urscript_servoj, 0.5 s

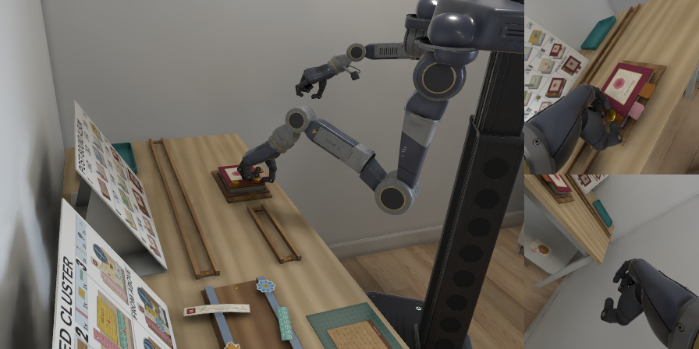R joints 105 75 -101 110 82 -33 -36, 436 -396 141, 33 -17 -93, 83 53 20, 20, tips 16 23 106, 17 72 107, 6 44 74, -10 40 66, -21 39 59. L joints -10 12 -7 100 -10 -77 19, 494 113 33, -1 -1 -100, -100 -5 1, 15, tips 18 -26 106, 17 -68 108, 6 -43 73, -10 -40 63, -21 -39 57. Torso joints 590. Base. Camera 235 1258 639, 19 -88 -44, -97 -23 4
servoj([1.8372, 1.3151, -1.7701, 1.9147, 1.4230, -0.5835, -0.6217]) # right
rq_move(202) # right
set_thumb([0.016, 0.023, 0.106]) # right
set_index([0.017, 0.072, 0.107]) # right
set_middle([0.006, 0.044, 0.074]) # right
set_ring([-0.010, 0.040, 0.066]) # right
set_little([-0.021, 0.039, 0.059]) # right
servoj([-0.1661, 0.2016, -0.1261, 1.7452, -0.1776, -1.3404, 0.3356]) # left
rq_move(216) # left
set_thumb([0.018, -0.026, 0.106]) # left
set_index([0.017, -0.068, 0.108]) # left
set_middle([0.006, -0.043, 0.073]) # left
set_ring([-0.010, -0.040, 0.063]) # left
set_little([-0.021, -0.039, 0.057]) # left
set_torso([0.590])
set_base([0.000, 0.000, 0.0000])

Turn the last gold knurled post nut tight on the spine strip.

rq_move(204) # right
set_index([0.016, 0.072, 0.107]) # right
set_little([-0.021, 0.039, 0.060]) # right
servoj([-0.4151, 0.4411, -0.1191, 1.4375, -0.6132, -1.8234, 1.3963]) # left
rq_move(218) # left
set_thumb([0.017, -0.028, 0.106]) # left
set_index([0.017, -0.065, 0.108]) # left
set_middle([0.006, -0.043, 0.074]) # left
set_ring([-0.010, -0.039, 0.065]) # left
set_little([-0.021, -0.039, 0.059]) # left
set_base([0.000, 0.000, -0.0001])
